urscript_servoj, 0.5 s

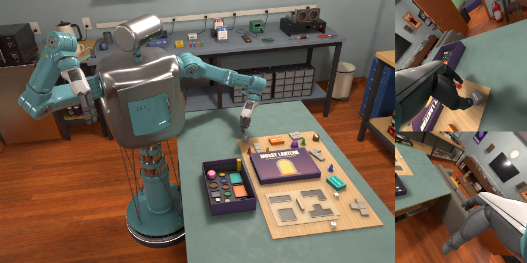R joints 114 45 -50 92 76 -115 38, 489 -287 474, 0 0 -100, 100 0 0, 96, tips 15 -12 123, 21 106 124, 4 106 125. L joints -18 56 35 116 91 -81 -46, 343 411 92, 0 0 -100, -60 80 0, 29, tips 15 -16 124, 15 -77 126, 6 -44 74. Torso joints 307. Base. Camera 1437 -329 958, -76 33 -56, 44 90 -6
servoj([1.9930, 0.7905, -0.8767, 1.6032, 1.3192, -2.0049, 0.6710]) # right
rq_move(0) # right
set_thumb([0.015, -0.012, 0.123]) # right
set_index([0.021, 0.106, 0.124]) # right
set_middle([0.004, 0.106, 0.125]) # right
servoj([-0.3112, 0.9796, 0.6094, 2.0268, 1.5915, -1.4221, -0.8067]) # left
rq_move(177) # left
set_thumb([0.015, -0.016, 0.124]) # left
set_index([0.015, -0.077, 0.126]) # left
set_middle([0.006, -0.044, 0.074]) # left
set_torso([0.307])
set_base([0.000, 0.000, 0.0000])

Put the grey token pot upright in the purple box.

servoj([-0.3238, 0.9538, 0.5903, 2.0161, 1.5586, -1.3967, -0.8172]) # left
rq_move(178) # left
set_thumb([0.015, -0.017, 0.124]) # left
set_index([0.015, -0.077, 0.125]) # left
set_base([0.000, 0.000, 0.0001])
